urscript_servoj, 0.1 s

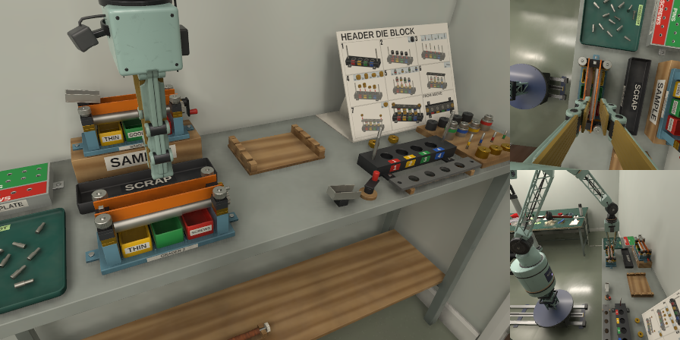R joints -12 34 108 0 38 102, 744 152 160, 1 0 -100, 100 0 1, 23. Torso joints 148. Base. Camera 235 219 472, 75 -36 -56, -42 -91 3
servoj([-0.2086, 0.5947, 1.8769, 0.0012, 0.6638, 1.7777])
rq_move(221)
set_torso([0.148])
set_base([0.000, 0.000, 0.0000])

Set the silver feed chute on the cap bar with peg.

servoj([-0.1589, 0.5822, 1.9034, 0.0002, 0.6584, 1.7421])
rq_move(197)
set_base([0.000, 0.000, -0.0003])
